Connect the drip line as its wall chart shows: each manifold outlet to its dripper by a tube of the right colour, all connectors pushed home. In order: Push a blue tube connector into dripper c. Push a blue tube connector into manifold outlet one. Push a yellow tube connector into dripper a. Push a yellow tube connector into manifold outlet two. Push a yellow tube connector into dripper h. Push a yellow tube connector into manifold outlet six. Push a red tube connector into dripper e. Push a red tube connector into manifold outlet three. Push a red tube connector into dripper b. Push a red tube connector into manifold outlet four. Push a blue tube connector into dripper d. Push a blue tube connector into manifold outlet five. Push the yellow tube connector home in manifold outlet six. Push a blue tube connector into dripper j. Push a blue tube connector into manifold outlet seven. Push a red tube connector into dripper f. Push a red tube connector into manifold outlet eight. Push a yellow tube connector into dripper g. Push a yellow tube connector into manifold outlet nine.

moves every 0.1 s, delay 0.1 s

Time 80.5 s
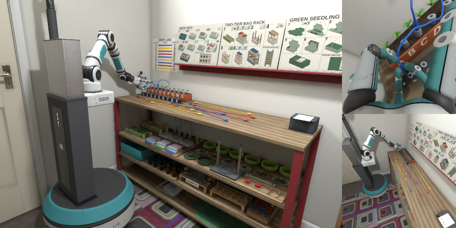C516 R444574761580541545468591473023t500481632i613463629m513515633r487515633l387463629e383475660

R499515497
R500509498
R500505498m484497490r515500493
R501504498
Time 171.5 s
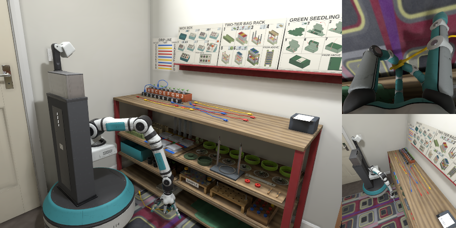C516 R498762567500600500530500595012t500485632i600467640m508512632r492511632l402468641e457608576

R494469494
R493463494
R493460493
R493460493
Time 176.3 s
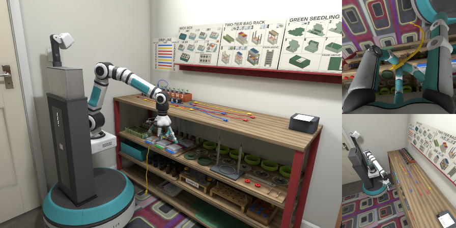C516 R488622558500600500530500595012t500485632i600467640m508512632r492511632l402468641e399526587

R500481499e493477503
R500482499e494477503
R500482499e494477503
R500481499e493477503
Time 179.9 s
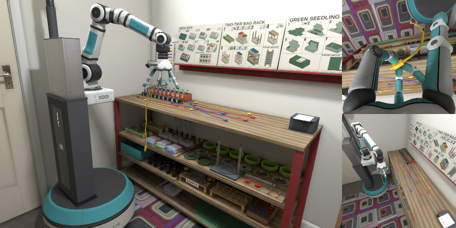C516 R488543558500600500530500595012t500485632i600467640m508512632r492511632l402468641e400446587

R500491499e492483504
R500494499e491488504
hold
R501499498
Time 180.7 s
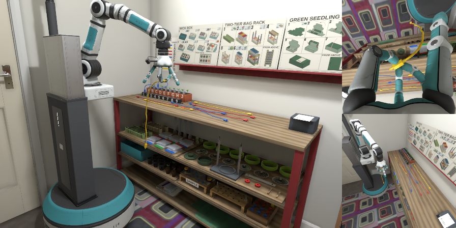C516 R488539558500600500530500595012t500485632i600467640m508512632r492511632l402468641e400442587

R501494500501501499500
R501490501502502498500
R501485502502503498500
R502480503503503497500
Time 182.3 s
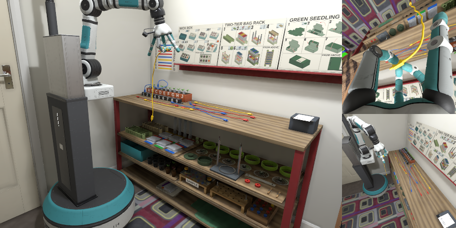C516 R493493572526595515553473581012t500485632i600467640m508512632r492511632l402468641e382437593

R502470511503507496500
R502472510503506496500
R502477509503506496500
R502481507503505496500
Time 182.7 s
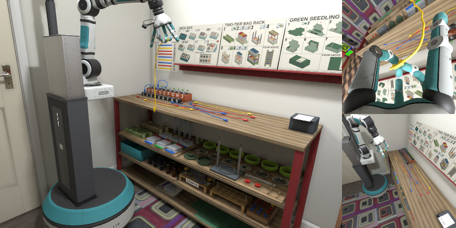C516 R494481577534593515558467574012t500485632i600467640m508512632r492511632l402468641e378437594

R501484505502504497500
R501489503
R502493502501501499500
R501497500501501499500
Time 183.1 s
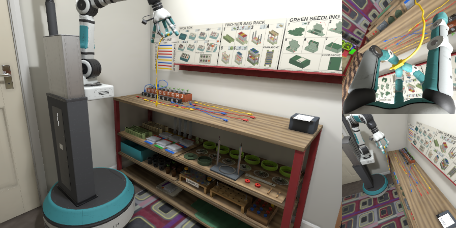C516 R494475580537591515560464571012t500485632i600467640m508512632r492511632l402468641e377437595

hold
R500501498
hold
Rm500494497r500494497
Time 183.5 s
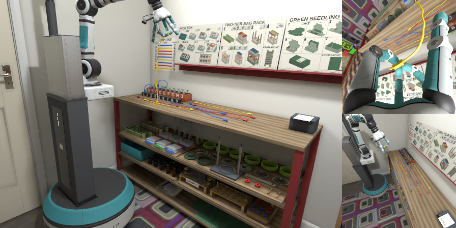C516 R494475580538591515560463571012t500485632i600467640m508512632r492511632l402468641e377437595

hold
R501501497
hold
hold
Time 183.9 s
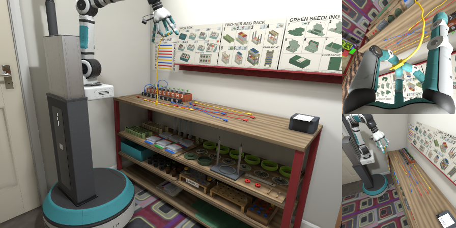C516 R494475580538591515560463571012t500485632i600467640m509511632r492511632l402468641e377437595

hold
hold
hold
hold
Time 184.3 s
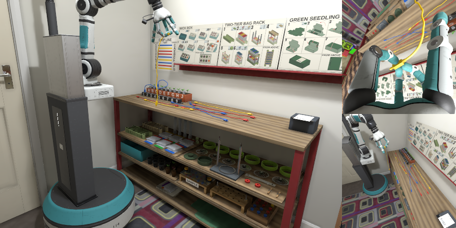C516 R494475580538591515560463571012t500485632i600467640m509511632r492511632l402468641e377437595

hold
hold
hold
R499500501
R498501506
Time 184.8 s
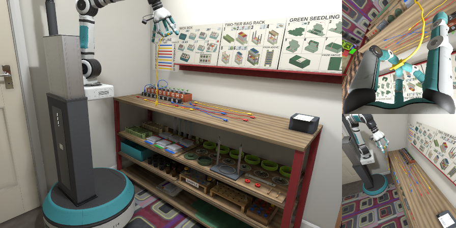C516 R494475580538591515561463570012t500485632i600467640m509511632r492511632l402468641e376437595

R497501512501500501500
R496501517
R494501523501500501500
R493502528501499501500
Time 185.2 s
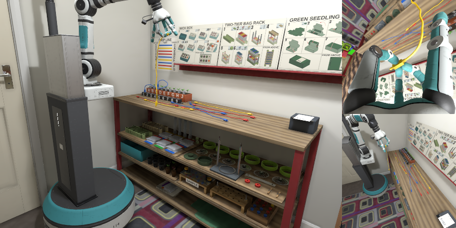C516 R492475588537592516561463570012t500485632i600467640m509511632r492511632l402468641e374437596

R492502531501499501500
R492501533502500501500m498495497r501495497
R491501533502500501500
R491501533502499501500
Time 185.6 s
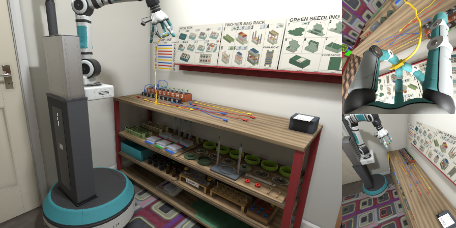C516 R489476603536592518561463570012t500485632i600467640m508511632r492511632l402468641e369437596

R492502533502499502500
R492502533
R491502532502500501500
R489501532502499501500
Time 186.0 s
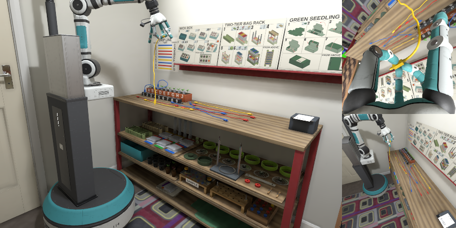C516 R485476619534592519561462569012t500485632i600467640m508511632r492511632l402468641e366437596

R488502532502499502500
R487502531
R485501530502500502500
R483501529
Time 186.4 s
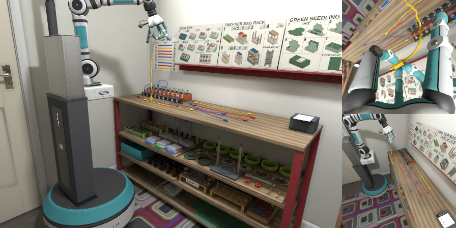C516 R480477634532592521562463569012t500485632i600467640m508511632r492511632l402468641e364437594

R482502529502499502500
R482502529
R482502528501499501500
R482501528502499502500
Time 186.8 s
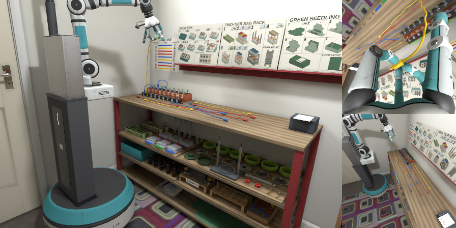C516 R472477647530593523562463569012t500485632i600467640m508511632r492511632l402468641e362437592

R482501528
R482502527
R482502525501499502500
R482502523
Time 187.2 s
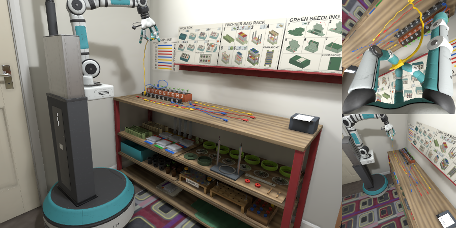C516 R464478660528593524562463569012t500485632i600467640m508511632r492511632l402468641e363438590

R483502521501500502500
R483502519
R483502517
R483503515501499501500
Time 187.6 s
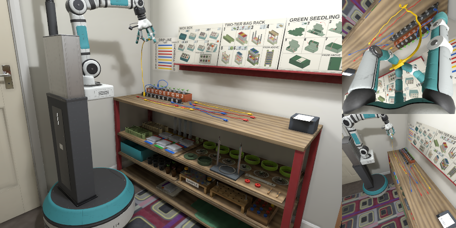C516 R456478670527593524563464569012t500485632i600467640m508511632r492511632l402468641e363438589

R483503515
R483502515501500502500
R483501515
R483502515500500501500
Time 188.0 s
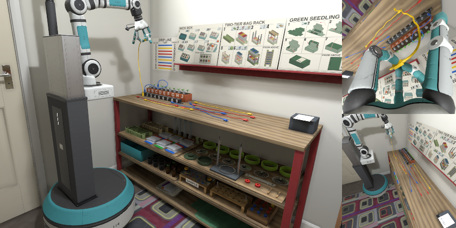C516 R449479678525593525564464568012t500485632i600467640m508511632r492511632l402468641e364438588

R483503516500499501500
R483502515
R485502513500500502500
R487502511
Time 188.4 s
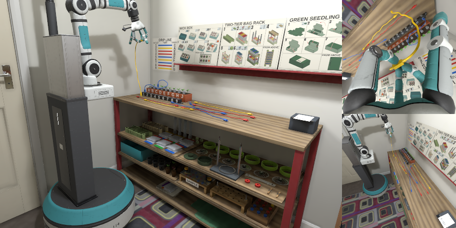C516 R441480685524594525564465569012t500485632i600467640m508511632r492511632l402468641e366437588

R490502509
R492502506
R496504503500499501500
R499507500
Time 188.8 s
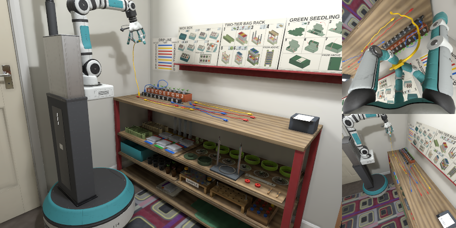C516 R438481689523594525564466569012t500485632i600467640m508511632r492511632l402468641e367437589

R501510499499500502500
R502512498t500506495m499494496
R504514497498500502500
R505516495498500502500
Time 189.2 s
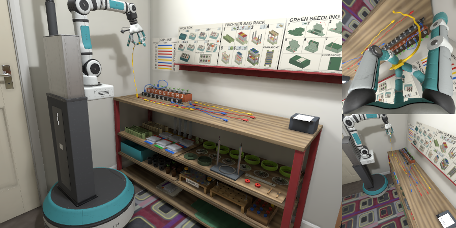C516 R438486689521595523564469570012t500485632i600467640m508511632r492511632l402468641e368437590

R507518494498500503500
R510520491497500503500
R514522489497500502500
R516524487497500502500
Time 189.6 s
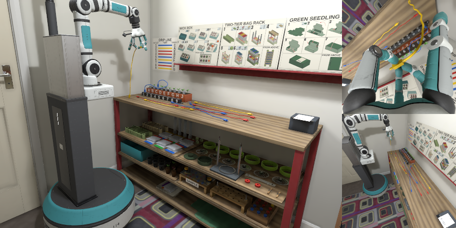C516 R442494686517597519566475571012t500485632i600467640m508511632r492511632l402468641e369437592

R518525484497500503500
R521525483497500503500
R522527482497500503500
R521528482496500503500
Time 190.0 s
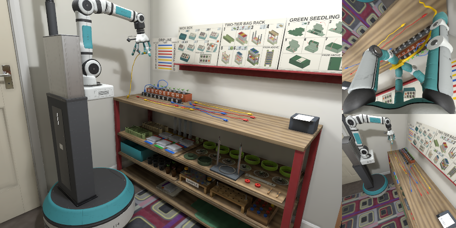C516 R450505679512598515567481572012t500485632i600467640m508511632r492511632l402468641e372437596

R521528481497500502500
R522528481497500502500
R523529480497500502500
R523529481497500502500
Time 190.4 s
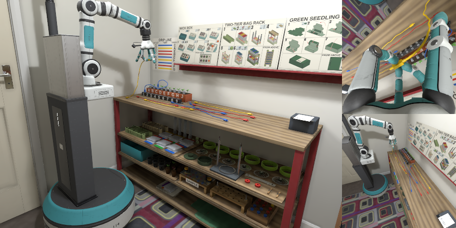C516 R460518671508599510567487573012t500485632i600467640m508511632r492511632l402468641e378437600

R522529481497500502500
R522530480497500502500
R522530480497500502500
R521530481498500502500
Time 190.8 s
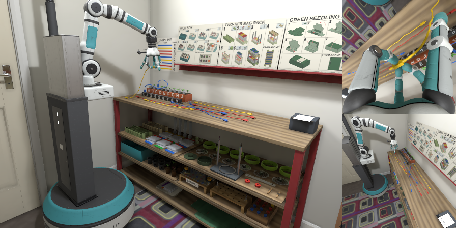C516 R469530663504600506567493573012t500485632i600467640m508511632r492511632l402468641e386438605

R521531482498500501500
R521532481498501501500
R521531481
R520531482499500501500
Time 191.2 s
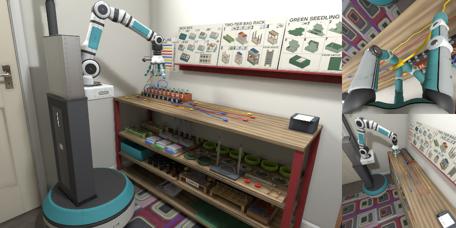C516 R477542656502600503568496573012t500485632i600467640m508511632r492511632l402468641e393440607

R519532482
R520532482498500501500
R520531482
R519531482499500500500
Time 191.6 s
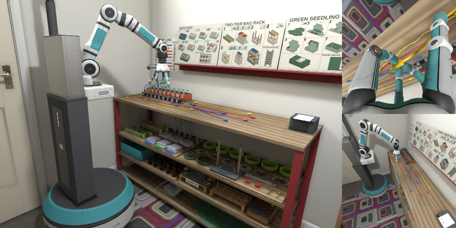C516 R486558648500600501568499573012t500485632i600467640m508511632r492511632l402468641e406445610

R518530482499500500500
R518530483
R518530484
R517530484
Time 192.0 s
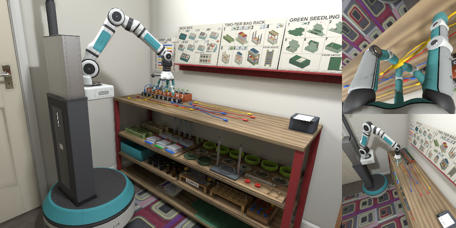C516 R494571641500600500568500573012t500485632i600467640m508511632r492511632l402468641e417450611

R516530484
R516529485
R515527487
R512525488
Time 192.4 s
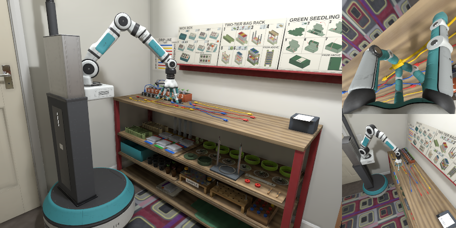C516 R500583634500600500568500573012t500485632i600467640m508511632r492511632l402468641e426457611

R510523490
R508520492
R505512495
R502504497m499495497r500495497
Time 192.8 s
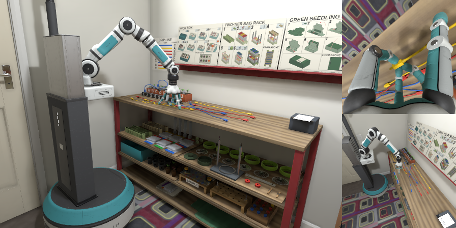C516 R504591631500600500568500573012t500485632i600467640m508511632r492511632l402468641e432461611

hold
hold
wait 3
R500500500
hold
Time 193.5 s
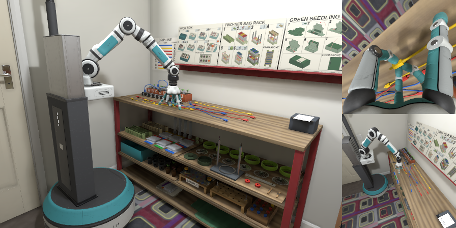C516 R504591631500600500568500573012t500485632i600467640m508511632r492511632l402468641e432461611

R500501499
hold
hold
R502507497
R503513496
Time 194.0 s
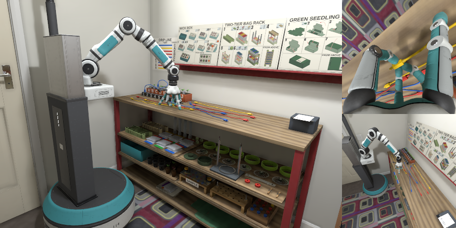C516 R504592631500600500568500573012t500485632i600467640m508511632r492511632l402468641e432462611

R503513496
R503510497
R502508498
R501505498
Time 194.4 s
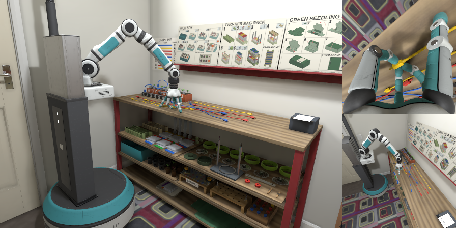C516 R505596630500600500568500573012t500485632i600467640m508511632r492511632l402468641e435464611

hold
hold
R500503499t500504498m499498499r500498499
Rt500501500m500499500r500499500l499500500
Rt500499500m501500500r500501500
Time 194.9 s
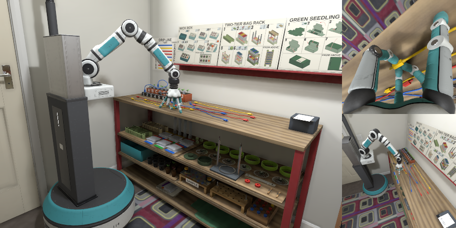C516 R505596630500600500568500573013t500484633i600467640m508512632r492511632l401467641e435464611

Rm501500499
Rt500499499m501501500r499501500l501501501
Rt500499499m501501500r498501500l503501502
Rt500495499i501500500m504505500r496504500l502501501
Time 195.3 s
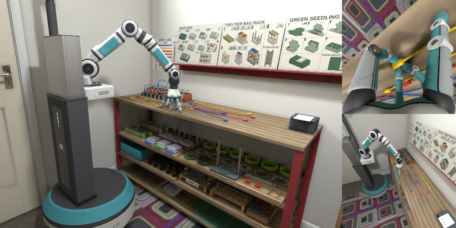C516 R505596630500600500568500573016t500482632i600467640m509512632r491512632l401467640e435465611

Rt500491500i502500498m506508500r494508500l493498495
Rt500489500i509497492m507509500r493510500
Rt500492501i510497492m506508501r494508501l487496489
Ri511497491r496505501l493498494
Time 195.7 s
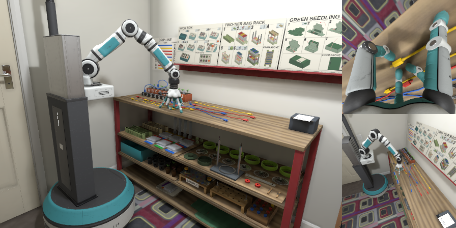C516 R505597630500600500568500573039t500471632i604466637m516521632r484521632l393465635e435465611

Ri510497491
Ri504499496l496499496
Ri502499498r500501500
Ri502499498
Rl497499498
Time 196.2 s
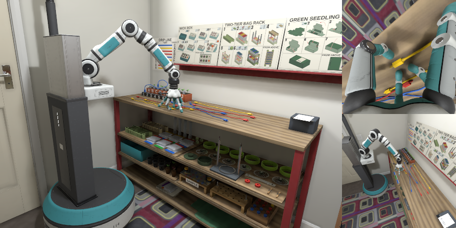C516 R505597630500600500568500573044t500470633i611464631m518524633r483524633l391465632e435465611

hold
Rl497499497
hold
hold
hold
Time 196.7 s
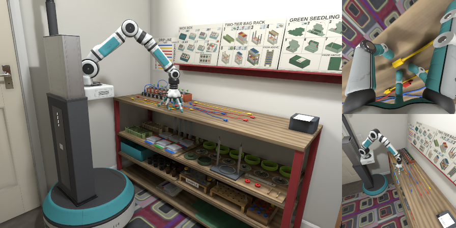C516 R505597630500600500568500573044t500470633i613463629m518524633r483524633l387463629e435465611

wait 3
R500499499
R500496498
R500492498
R501487499
R501482499
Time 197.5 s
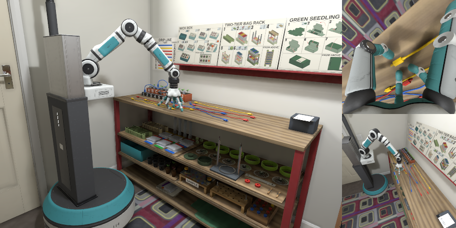C516 R505594630500600500568500573044t500470633i613463629m518524633r483524633l387463629e433463610

R500478499
R500472499
R501467499
R501465498
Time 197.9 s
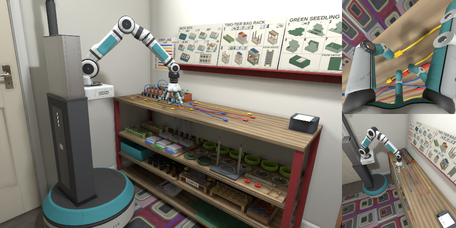C516 R505585630500600500568500573044t500470633i613463629m518524633r483524633l387463629e429459609

R500466498
R500471499
R501480499
R501489499
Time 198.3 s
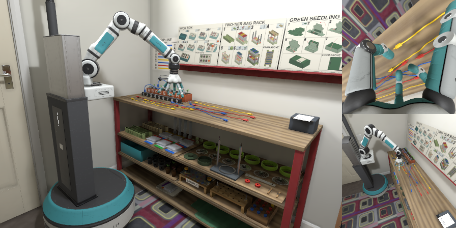C516 R505569630500600500568500573044t500470633i613463629m518524633r483524633l387463629e422453608

hold
hold
hold
R500503498
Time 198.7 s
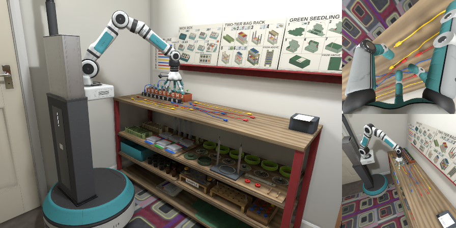C516 R505567630500600500568500573044t500470633i613463629m518524633r483524633l387463629e422453608

R500510498e496507503
R500518499e496516503
R500522499e496520503
R501520499e496518503
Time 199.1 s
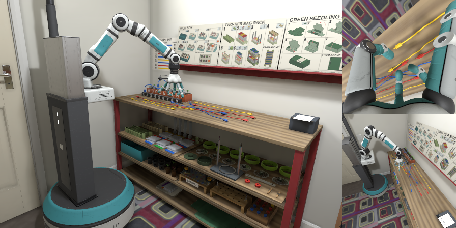C516 R505573630500600500568500573044t500470633i613463629m518524633r483524633l387463629e422459608

R500514499e496512503
R500506499
hold
hold
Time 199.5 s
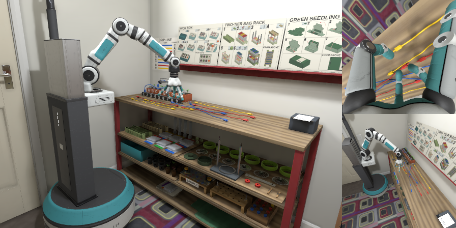C516 R505577630500600500568500573044t500470633i613463629m518524633r483524633l387463629e422463608

hold
hold
R500501498500504500500m499499500r501498500
R501500498500508500500t500499500r500499500
R501499498500513501500t500502498i499501501m498497498r502497498l502501502
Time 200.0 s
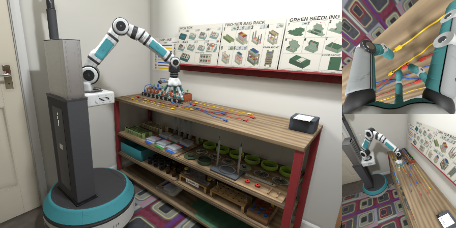C516 R505577630500600500571500571043t500470633i613463629m518524633r483523633l387463629e422463608

R501498498501519501500t500499500i500501500m499499500r501499500l500500499
R501497497501522500500t500502500l500500499
R501496497500524500500t500501499i501499499m498498499r501498499l500500501
R501497497500525501500t500505497i498500501m496495497r503495497l502500502
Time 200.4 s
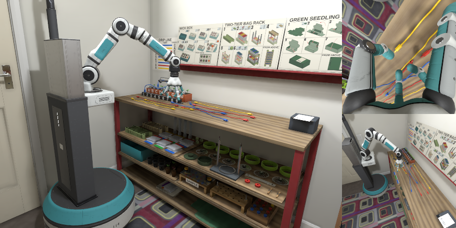C516 R505575629500600501588500547040t500470632i610465632m516522632r484522632l388464629e421462607

R501497497501525501500t500501500i503498497m500501500r499501500l499500500
R501497496501525500500i503499497
R501496496500525500500t500499502r498503502
R501497496500524501500i501500499
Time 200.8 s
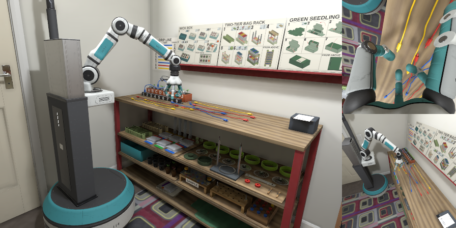C516 R506573629499600501599500511039t500472632i612463630m515522632r484522632l387464629e421462606

R501497496500524501500
R502497496500525501500
R502497497500525501500
R501498497500523501500
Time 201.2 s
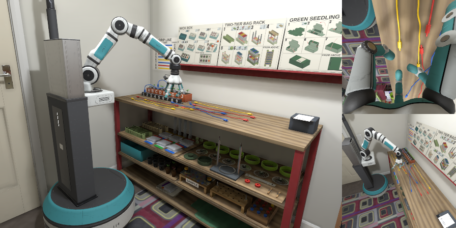C516 R506572627499600502596502473040t500472633i613463629m516523632r483522633l387464629e421462606

R500499497500520501500
R500500497500515501500
R501500498500510501500
R501501499500505501500
